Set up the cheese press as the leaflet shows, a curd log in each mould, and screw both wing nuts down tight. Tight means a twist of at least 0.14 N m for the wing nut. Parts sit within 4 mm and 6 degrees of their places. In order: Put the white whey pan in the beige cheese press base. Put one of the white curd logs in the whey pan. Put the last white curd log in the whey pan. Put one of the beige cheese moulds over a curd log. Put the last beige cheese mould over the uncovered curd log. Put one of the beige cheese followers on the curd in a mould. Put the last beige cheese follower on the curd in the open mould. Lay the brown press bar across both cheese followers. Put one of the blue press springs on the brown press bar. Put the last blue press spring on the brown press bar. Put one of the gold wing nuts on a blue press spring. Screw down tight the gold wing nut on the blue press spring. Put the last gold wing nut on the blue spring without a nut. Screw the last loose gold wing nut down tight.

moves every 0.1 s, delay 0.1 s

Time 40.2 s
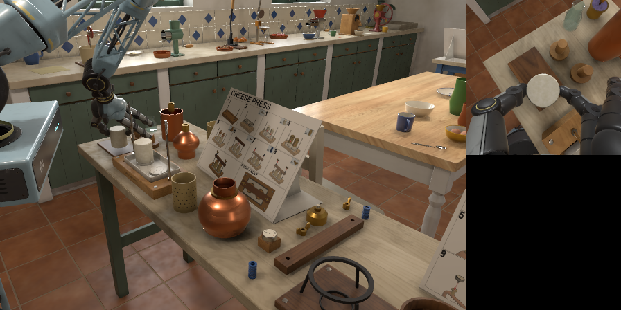C525 R395616568498586550600501503054t500460676i530617663m500537678r470616664e457473481

R500446500i500492506r500492505e478449475
R500444500i500492505r500492505e474449473
R500444500i500492505r500492505e472450470
R500444499i500493504r500492505e473454468
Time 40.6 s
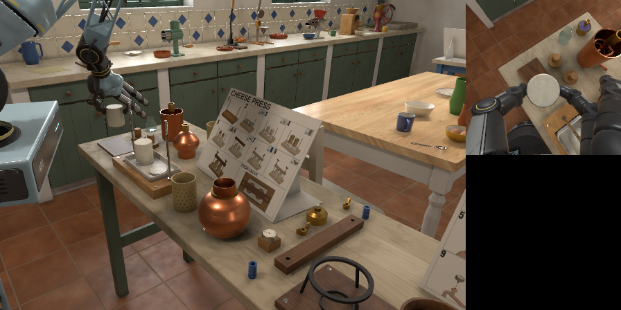C525 R395593568498586550600500503054t500460676i530607670m500537678r470607670e447452469

R500445493i500492504r500492505e477458464
R500448486500501500500r500492504
R499460475500506499500i500494503
R497474468499511499500i500494503
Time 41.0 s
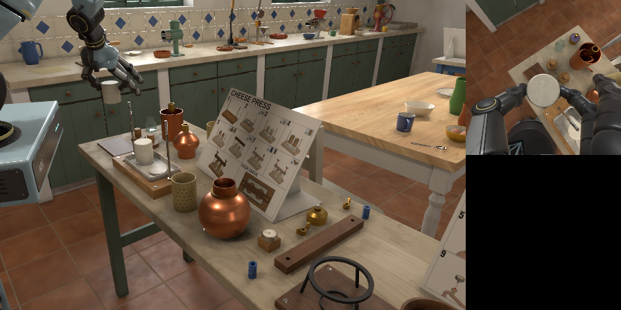C525 R395573562500586551600500499054t500460676i530599674m500537678r470597675e438435453

R496489464499516500500r500497501
R496499462500518500500
R496506462500519500500
R497508462499519500500
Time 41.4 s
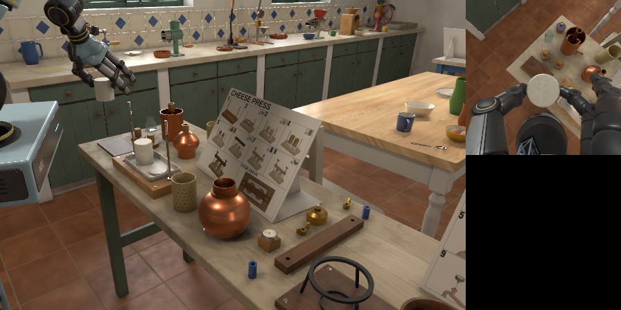C525 R393571546512586549597501475054t500460676i530595676m500537678r470595676e426426446

R499510463499519500500
R502511464499519499500
R505512465499519499500
R510513466499520499500
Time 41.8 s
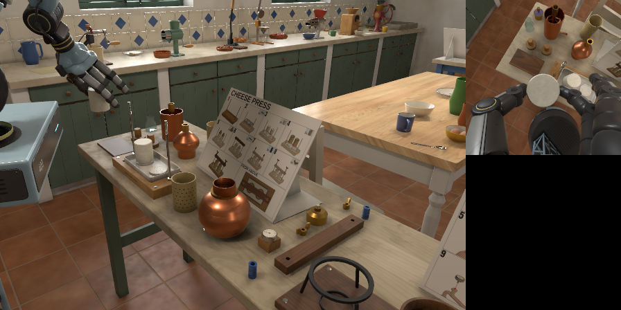C525 R394576531525586544586501449054t500460676i530595677m500537678r470595676e420424445

R516514469500520500500
R522514473500519500500
R527513478499519500500
R530512483499519499500
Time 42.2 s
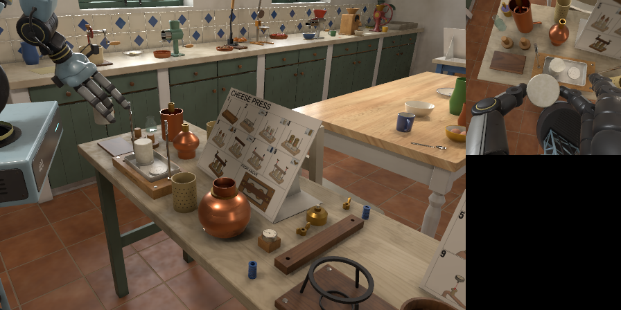C525 R403581519536586535568501427054t500460676i530595677m500537678r470595676e420425448

R532512488499519499500
R534512492499519499500
R536511494500519500500
R536511496500519500500e520513510
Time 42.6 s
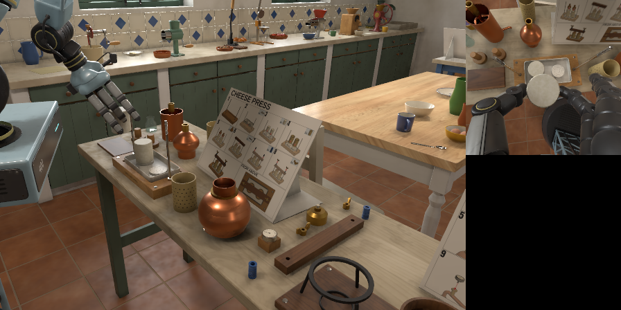C525 R418587515544586523545501411054t500460676i530595677m500537678r470595676e426429452

R535513497500519499500
R533516498500519499500
R530520498500519499500
R527524498500519499500
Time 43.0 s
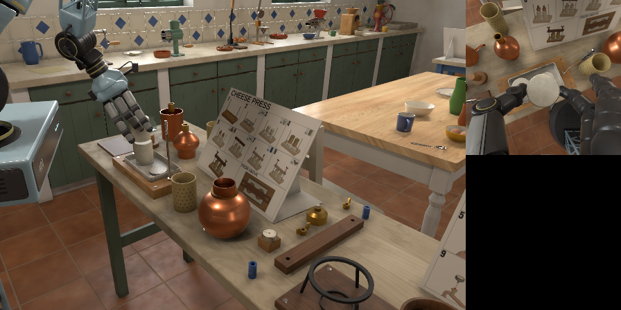C525 R433594514550586510518501402054t500460676i530595677m500537678r470595676e435436458

R522529498500518500500
R517532499500518500500
R512533499500518499500
R507532500500517499500
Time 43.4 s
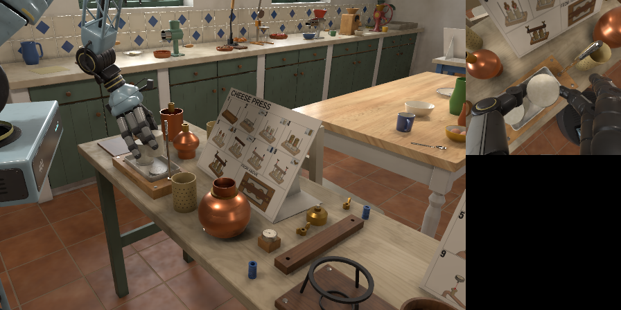C525 R441607513550586496491500400054t500460676i530595677m500537678r470595676e443449469

R502526501500513500500
R500517500500509500500
R499508499
R500502500500501500500
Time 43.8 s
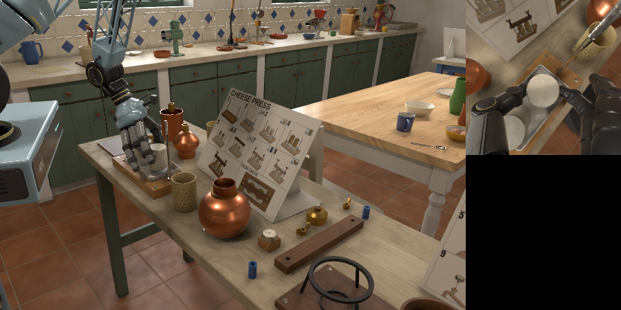C525 R441616513549586489477500403054t500460676i530595677m500537678r470595676e445457476

R500499500
hold
hold
hold
R499504500
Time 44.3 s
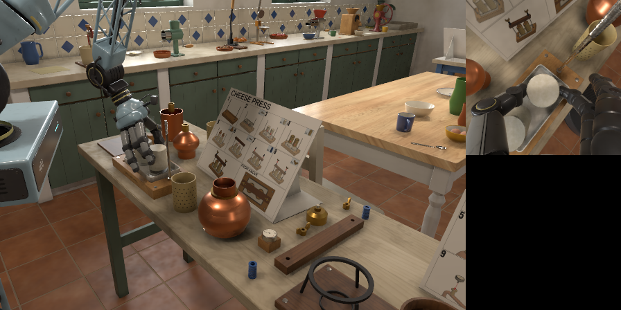C525 R441616513549586488477500403054t500460676i530595677m500537678r470595676e445457476

R499508500501500500500
R499506500
hold
hold
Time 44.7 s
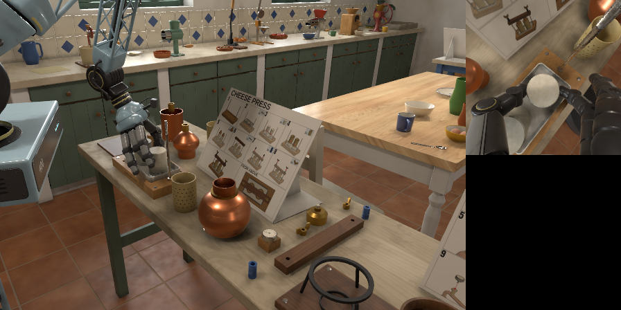C525 R441618514549586489477501403054t500460676i530595677m500537678r470595676e446459478

hold
R500500500t500509499m500486497
Rt500503499m500495499
Rt500499500m500501500
hold
Rt500499500
Rt500499500m500501500
Rt500497500m500503500
R500497499t500493500i500510495m500508500r500510495
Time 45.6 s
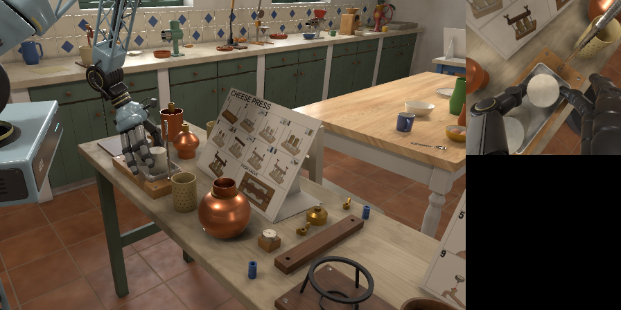C525 R441618514549586489477501403059t500457676i530595677m500540678r470595676e446459478

R500488499t500490500i500517491m500510500r500519489
R501478499t500488500i500523486m500511500r500520488
R502466498t500489500i500519487m500510500r500519487
R504457494m500507500r500513491
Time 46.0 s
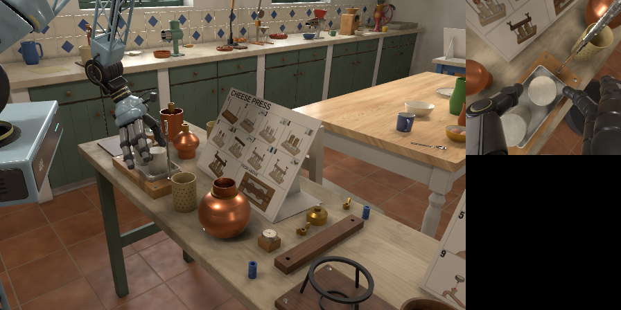C525 R441609513549586489477501403082t500446676i530617664m500552678r470615664e444451472

R509453487i500507494r500508494
R513454480500501501500i500504496r500504497
R518460473500502501500r500501499
R521466468500503501500i500504497r500502498
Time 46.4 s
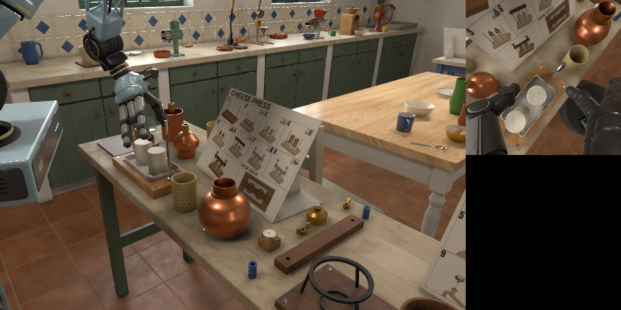C525 R446590505548587489476502403089t500442676i530621660m500555678r470623659e439435453

R524472464499503502500
R526477461499503502500r500502498
R527482459500503502500i500501499r500503497
R527487458500503501500e488483461
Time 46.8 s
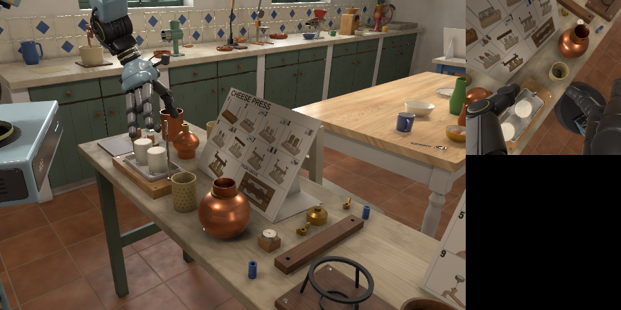C525 R457580489546588488472501404090t500442676i530625657m500555678r470622659e433424433

R526500460500503501500
R524517464500503501500
R517534474500503502500
R509544485500503502500
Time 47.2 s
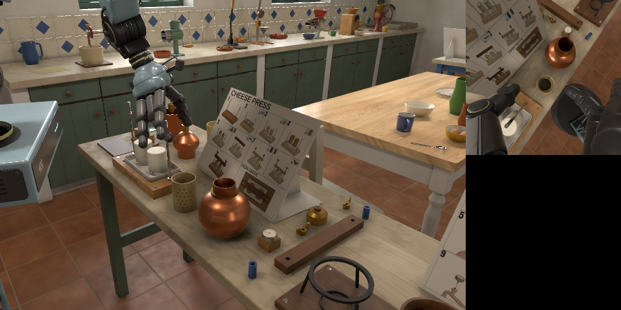C525 R467586474543589486468501405090t500442676i530624657m500555678r470622659e437424427

R504548494500503501500r500504496
R501544499500502500500
R499533501500502500500
R499522501
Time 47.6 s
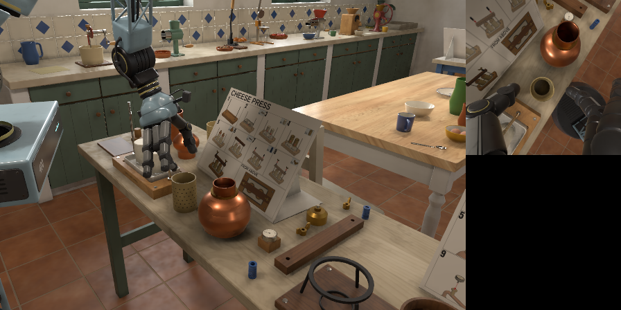C525 R468604473541590484465500406090t500442676i530624657m500555678r470622659e452437438

R499511500
hold
hold
hold
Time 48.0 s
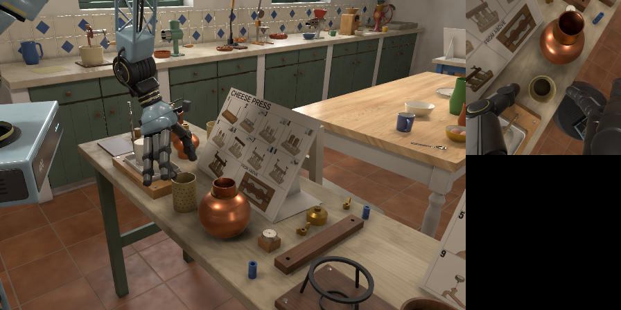C525 R468607473541590484465500406090t500442676i530624657m500555678r470622659e454439441

hold
R500508501t500502500m500498500r500503498
R499517501t500505500m500495500
R500525501
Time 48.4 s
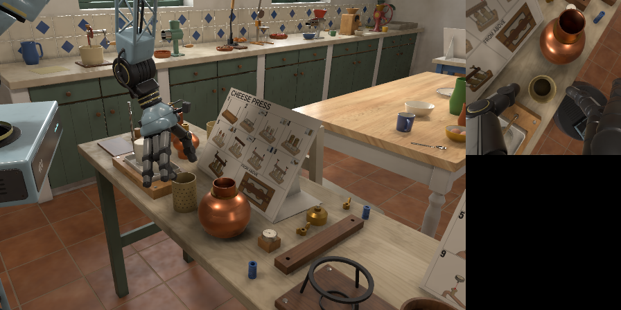C525 R468610473541590484465500406087t500444676i530624657m500554678r470623658e457442443

R500527501t500505500m500495500e522525514
R499523500t500505500m500495500
R500516500t500505500m500495500
R500507500t500505500m500495500
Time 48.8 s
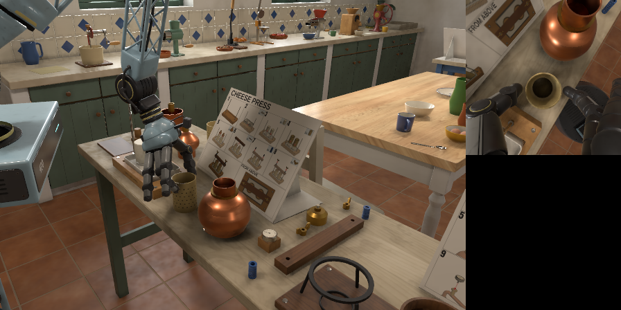C525 R468619473541590484464500407077t500448676i530624657m500549678r470624657e463450447

R499503500t500505500m500495500
Rt500505500m500495500
R500500500t500505500m500495500
Rt500505500m500495500
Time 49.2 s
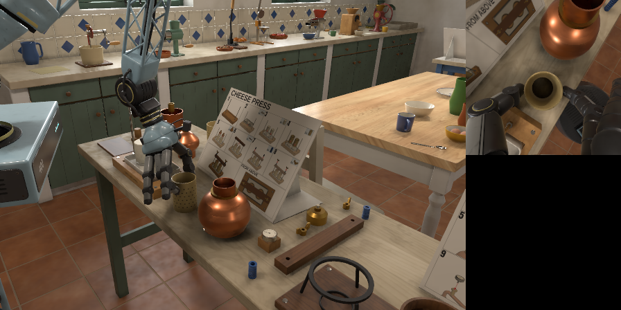C525 R468621474541590484465500406066t500454676i530624657m500543678r470625657e465452449

Rt500502500r500499501
R500498500t500506499i500495504m500489498r500495505
R500489500t500511498i500493506m500482496r500493506
R500477499t500512498i500493506m500481496r500493506
R500462499t500513498i500492506m500481496r500492506
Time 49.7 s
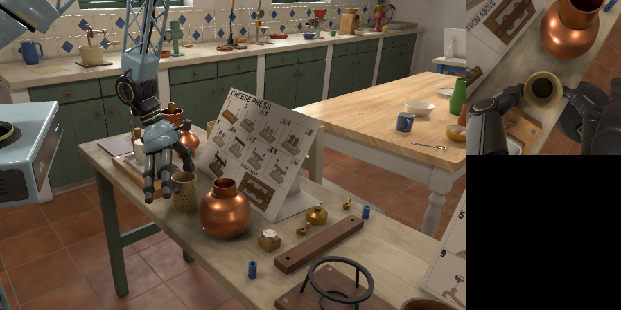C525 R468619474541590484465500407064t500455676i530621660m500542678r470621660e463450448

R500451500i500492506r500492506
R500446501i500492506r500492506
R500445500i500492505r500492505
R500446500i500492505r500492505
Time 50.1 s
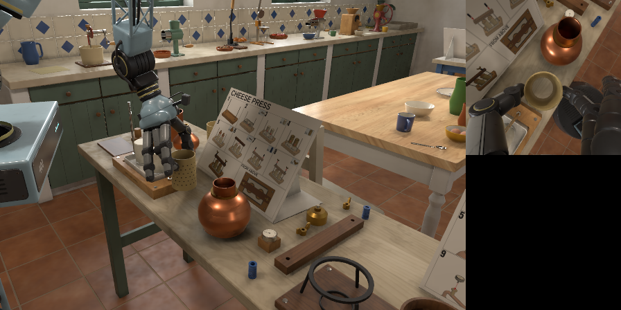C525 R468600474542590485465501406063t500455676i530612667m500542678r470612667e449434436

R500446501i500493504r500494504
R498446505i500492504r500493504
R494446511r500496502
R487452521500498501500i500494503r500498501
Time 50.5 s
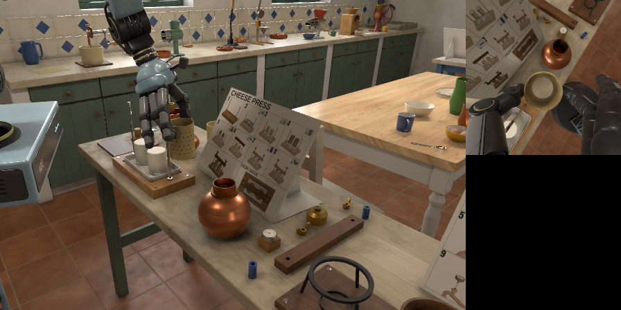C525 R467574475542590485465501406063t500455676i530601673m500542678r470602673e423417419

R481459530500496501500i500495502r500498501
R477470539499493500500
R473480544499492500500
R470490547500491500500
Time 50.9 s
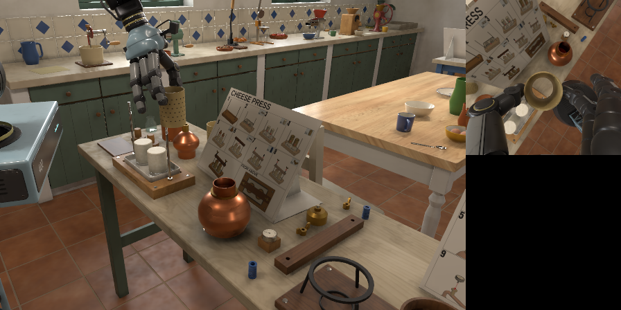C525 R458559488542590488472500404063t500455676i530595676m500542678r470600675e414414418

R470497547500491500500e520509521
R472511543500491501500
R476526538501491501500
R482540527501491500500
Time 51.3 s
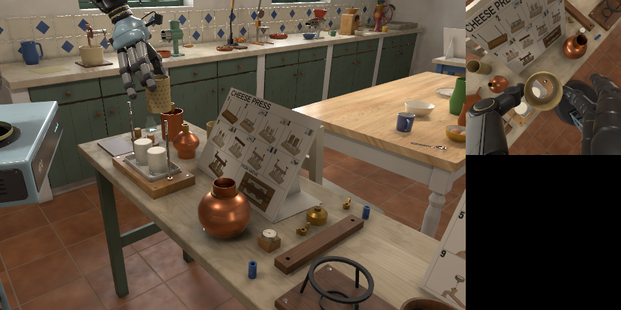C525 R446560507543590493484499401063t500455676i530595676m500542678r470599675e425420430

R488549516501491500500
R495553506501491500500
R499552501501492500500
R499541498501494500500
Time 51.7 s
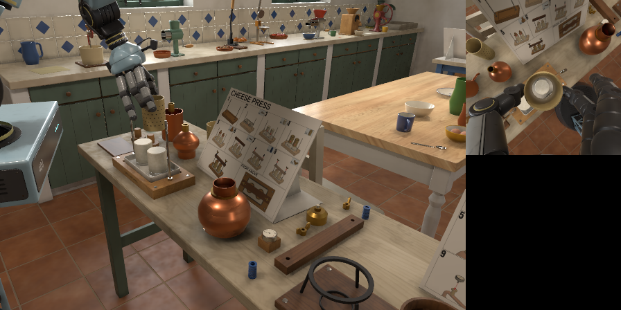C525 R441581514544590498497500400063t500455676i530595676m500542678r470599675e436431447

R499528498501495501500
R500514498
R500505498500499500500
hold
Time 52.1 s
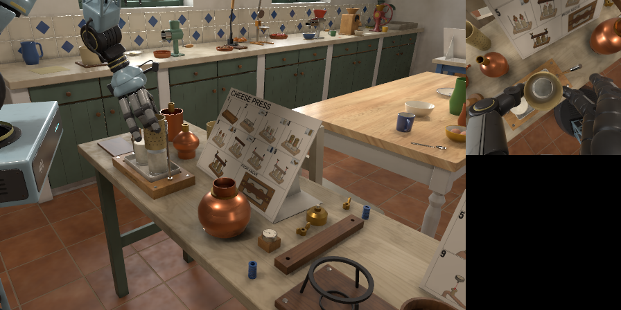C525 R441591513543590501502500400063t500455676i530595676m500542678r470599675e439435451

hold
hold
hold
hold
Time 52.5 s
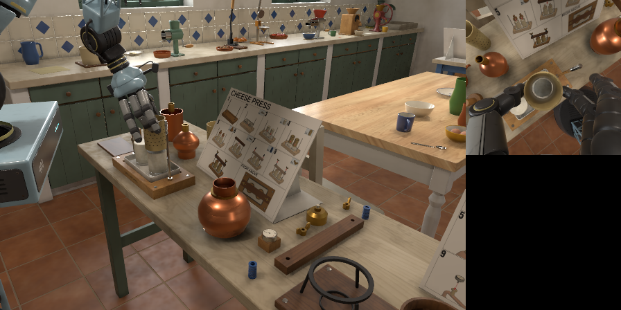C525 R441591513544590501503500400063t500455676i530595676m500542678r470599675e439435452

R500506500
R500512499500500499500
R500517500
R499519500
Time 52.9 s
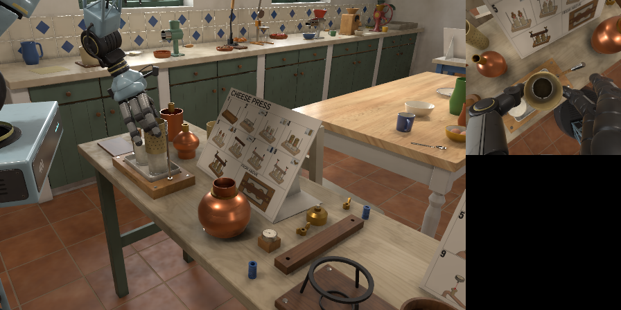C525 R441595513544590501503500400063t500455676i530595676m500542678r470599675e440438455

R500525499
R500531499
R500531500
R499525500
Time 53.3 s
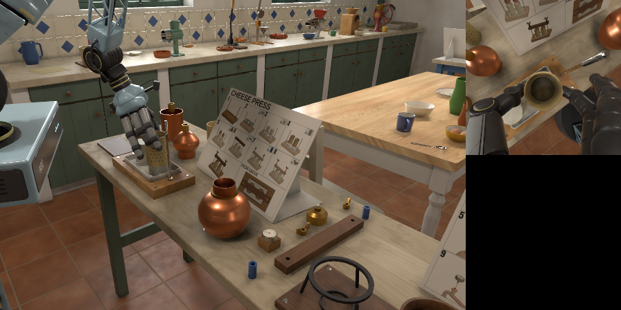C525 R441608513544590501503500400063t500455676i530595676m500542678r470599675e445447464

R499518499
R499513499
R500507499
hold
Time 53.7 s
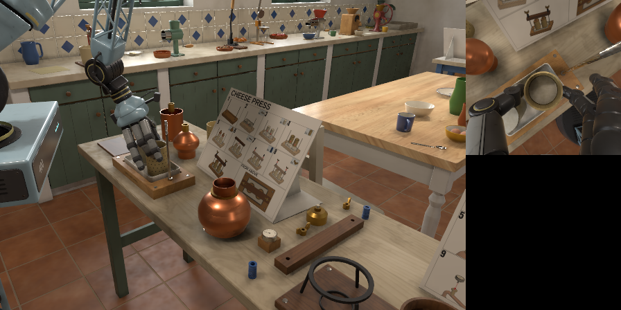C525 R441613513545589501503500400063t500456676i530595676m500542678r470599675e446451469

R500501499
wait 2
Rt500506499m500490499
R500501500500500499500t500501500m500499500
Rt500499500m500501500
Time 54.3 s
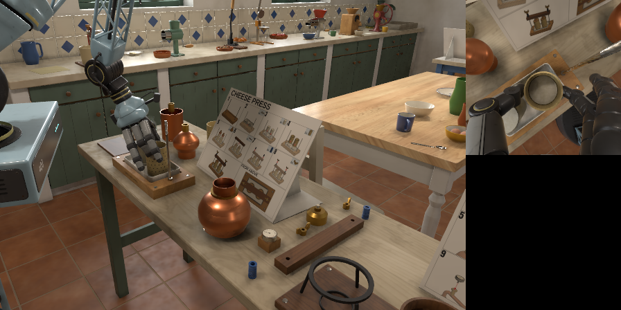C525 R441613513545589501503500400063t500455676i530595676m500542678r470599675e446451469

R501501500500500500500
R501501499t500499500m500501500
Rt500498500
R500499499t500495500i500502499m500505500r500502499
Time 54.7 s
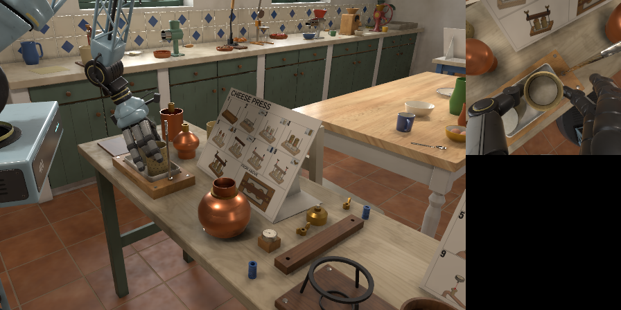C525 R441614513545589501502500400067t500454676i530595676m500544678r470599675e446451469

R500496500t500490500i500515492m500508500r500513492
R500488500t500489500i500517491m500510500r500515490
R500477500i500516490m500508500r500515490
R501463501i500515490r500514489
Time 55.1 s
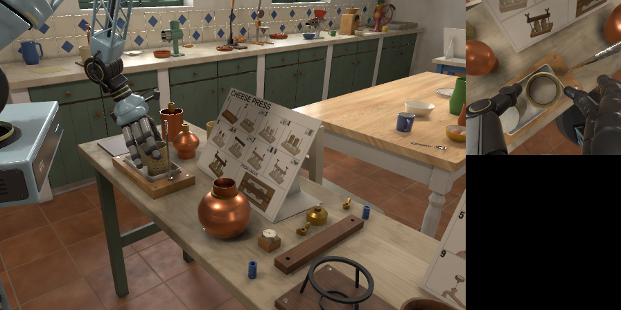C525 R441609513545589501502500400086t500444676i530611668m500554678r470613666e445447466

R502452504t500498500i500513490r500511492e486467466
R506448510r500507494
R511450518500498500500i500504497r500504497
R516457527500491500500i500505496
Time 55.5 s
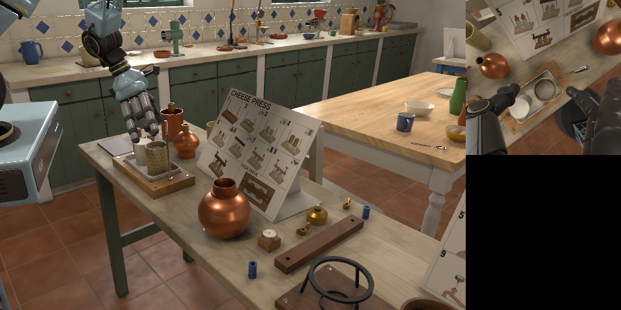C525 R443588517545589502504500400090t500442676i530621661m500555678r470624658e439434451

R520464533500484500500
R524473538500481499500i500502498
R525480541501481499500
R525485543502481499500
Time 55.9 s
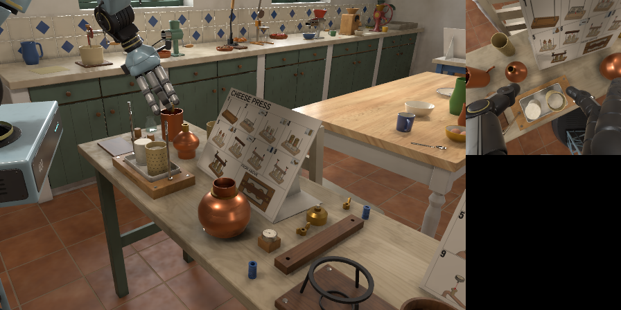C525 R452576533544589513529500404090t500442676i530623658m500556678r470625657e440432445

R527486543502480499500
R527486543502480499500
R527486543502481499500
R526485543502481499500i500503497
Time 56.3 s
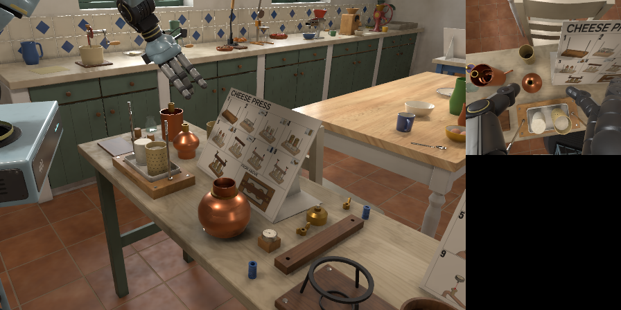C525 R463569552539588526555500416090t500442676i530623659m500556678r470625657e448436445

R526485544502480499500
R527486543502480499500
R527487544502480499500
R528491544502481499500
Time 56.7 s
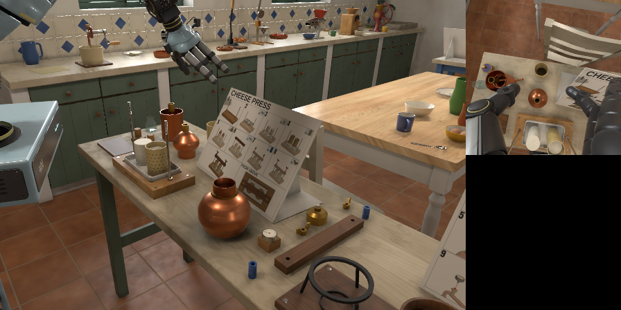C525 R474563571531588537576500436090t500442676i530622659m500556678r470625657e460445445

R527498544502482499500
R524515540502487499500
R519532532502492500500
R510547519
